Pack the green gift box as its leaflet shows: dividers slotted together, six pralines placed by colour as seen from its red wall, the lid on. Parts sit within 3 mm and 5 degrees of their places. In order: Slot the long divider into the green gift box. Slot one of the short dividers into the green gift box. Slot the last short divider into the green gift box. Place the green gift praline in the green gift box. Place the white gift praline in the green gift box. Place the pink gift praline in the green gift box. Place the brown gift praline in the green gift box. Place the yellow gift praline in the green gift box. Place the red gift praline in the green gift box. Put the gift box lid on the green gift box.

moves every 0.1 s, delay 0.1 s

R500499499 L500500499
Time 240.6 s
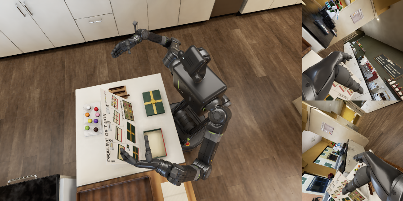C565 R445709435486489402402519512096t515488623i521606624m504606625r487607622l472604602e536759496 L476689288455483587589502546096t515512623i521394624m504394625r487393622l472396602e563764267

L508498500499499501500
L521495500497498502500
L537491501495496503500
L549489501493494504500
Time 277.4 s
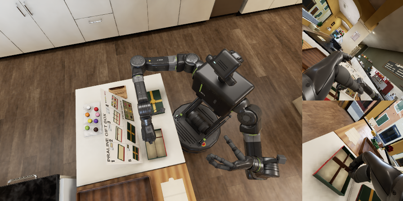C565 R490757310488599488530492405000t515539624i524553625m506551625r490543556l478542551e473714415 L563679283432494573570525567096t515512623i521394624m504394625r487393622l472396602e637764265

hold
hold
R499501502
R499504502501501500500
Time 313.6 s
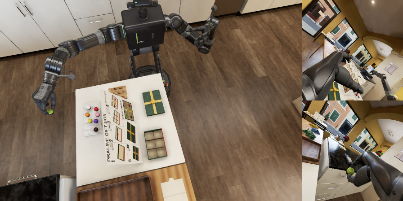C565 R371687329483585451477448418013t515527624i516565625m506545565r490541558l478541552e366698438 L552679438405495471470525592096t515512623i521394624m504394625r487393622l472396602e600764497

hold
hold
R500499502
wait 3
B500504500
B499515498
B499531496
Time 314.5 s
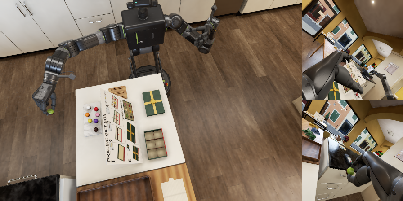C565 R371687329483585451477448418013t515527624i516565625m506545565r490541558l478541552e367699438 L552679438404495471470525592096t515512623i521394624m504394625r487393622l472396602e601764497

B499545495
R509494503 B498554494
B498559494
B498555494
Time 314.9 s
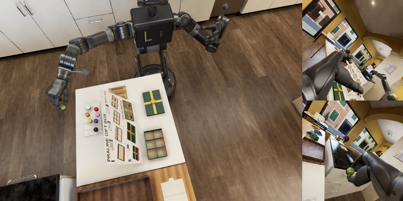C565 R389686336482585451476448418013t515527624i516565625m506545565r490541558l478541552e382698443 L571680442404494472472525593096t515512623i521394624m504394625r487393622l472396602e616765499

B498547495
B498534495
B499519497
B504508504
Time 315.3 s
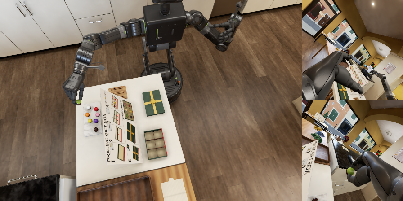C565 R404686342481585451475448418013t515527624i516565625m506545565r490541558l478541552e400699450 L588680445404494474473525593096t515512623i521394624m504394625r487393622l472396602e636764502

B514509519
B527517537
B537527553
B544533562
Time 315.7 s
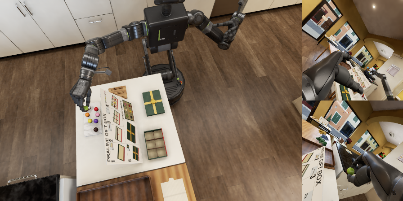C565 R420687329486585450480448417013t515527624i516565625m506545565r490541558l478541552e409699440 L596678445406495467467525591096t515512623i521394624m504394625r487393622l472396602e642764504

B547536565
B545533562
B537528553
B526519537
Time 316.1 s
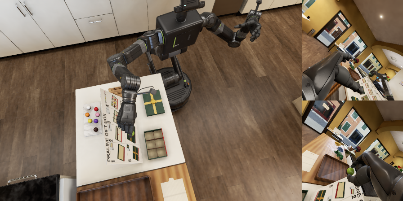C565 R478687298494585448497448415013t515527624i516565625m506545565r490541558l478541552e444698407 L630680444413494451451524584096t515512623i521394624m504394625r487393622l472396602e661764511

B512509518
hold
hold
hold
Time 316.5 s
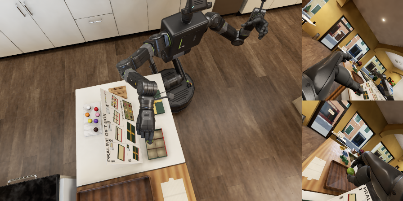C565 R491686294497585448500448415013t515527624i516565625m506545565r490541558l478541552e457699397 L637679447416494447447525581096t515512623i521394624m504394625r487393622l472396602e668764516

hold
hold
hold
hold
